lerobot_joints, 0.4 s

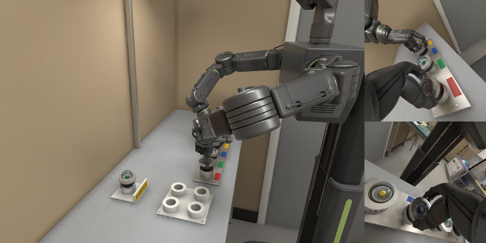R joints 82 36 -110 101 118 -70 -102, 366 -101 72, 0 0 -100, -91 42 0, 51, tips 13 7 105, 20 70 105, 5 70 105, -8 36 47, -18 35 43. L joints 86 46 -117 115 87 -29 -22, 394 76 70, 0 2 -100, -6 100 2, 51, tips 14 -7 104, 20 -71 105, 5 -71 105, -8 -33 53, -17 -33 48. Torso joints 806. Base. Camera 377 892 547, 13 -92 -37, -99 -14 1
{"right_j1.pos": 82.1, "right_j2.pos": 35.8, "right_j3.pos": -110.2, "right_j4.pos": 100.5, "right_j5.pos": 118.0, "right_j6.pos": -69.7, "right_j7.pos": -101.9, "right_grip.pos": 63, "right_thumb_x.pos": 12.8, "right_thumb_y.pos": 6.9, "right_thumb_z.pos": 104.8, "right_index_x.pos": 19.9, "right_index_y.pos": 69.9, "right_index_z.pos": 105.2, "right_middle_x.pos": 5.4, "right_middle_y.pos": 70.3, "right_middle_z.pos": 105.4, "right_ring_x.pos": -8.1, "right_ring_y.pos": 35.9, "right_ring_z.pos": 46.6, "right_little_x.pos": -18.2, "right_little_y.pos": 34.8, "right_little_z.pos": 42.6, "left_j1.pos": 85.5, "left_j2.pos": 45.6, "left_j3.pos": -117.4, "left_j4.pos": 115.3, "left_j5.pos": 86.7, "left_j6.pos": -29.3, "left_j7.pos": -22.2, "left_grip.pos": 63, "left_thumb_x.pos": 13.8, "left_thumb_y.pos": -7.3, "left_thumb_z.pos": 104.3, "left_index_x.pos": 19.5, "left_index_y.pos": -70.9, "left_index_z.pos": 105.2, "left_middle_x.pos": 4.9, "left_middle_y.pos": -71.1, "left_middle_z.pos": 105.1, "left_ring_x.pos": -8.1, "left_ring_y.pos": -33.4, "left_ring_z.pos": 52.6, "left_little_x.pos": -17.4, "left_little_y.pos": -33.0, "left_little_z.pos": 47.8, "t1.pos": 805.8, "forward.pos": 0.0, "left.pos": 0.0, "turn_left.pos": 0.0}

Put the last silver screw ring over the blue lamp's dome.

{"right_j1.pos": 83.2, "right_j2.pos": 45.4, "right_j3.pos": -113.2, "right_j4.pos": 109.8, "right_j5.pos": 114.1, "right_j6.pos": -48.4, "right_j7.pos": -74.7, "right_grip.pos": 44, "right_thumb_x.pos": 14.3, "right_thumb_y.pos": 23.2, "right_thumb_z.pos": 103.7, "right_index_x.pos": 19.0, "right_index_y.pos": 62.4, "right_index_z.pos": 105.3, "right_middle_x.pos": 5.5, "right_middle_y.pos": 64.0, "right_middle_z.pos": 104.3, "right_ring_x.pos": -8.2, "right_ring_y.pos": 35.6, "right_ring_z.pos": 46.8, "right_little_x.pos": -17.9, "right_little_y.pos": 34.9, "right_little_z.pos": 42.6, "left_j1.pos": 79.6, "left_j2.pos": 34.0, "left_j3.pos": -107.3, "left_j4.pos": 95.7, "left_j5.pos": 118.6, "left_j6.pos": -63.7, "left_j7.pos": -91.8, "left_grip.pos": 45, "left_thumb_x.pos": 12.8, "left_thumb_y.pos": -22.7, "left_thumb_z.pos": 102.6, "left_index_x.pos": 18.9, "left_index_y.pos": -65.3, "left_index_z.pos": 104.8, "left_middle_x.pos": 4.9, "left_middle_y.pos": -63.4, "left_middle_z.pos": 104.1, "left_ring_x.pos": -8.1, "left_ring_y.pos": -33.4, "left_ring_z.pos": 50.7, "left_little_x.pos": -17.2, "left_little_y.pos": -33.0, "left_little_z.pos": 44.9, "t1.pos": 806.0, "forward.pos": 0.0, "left.pos": 0.1, "turn_left.pos": 0.0}
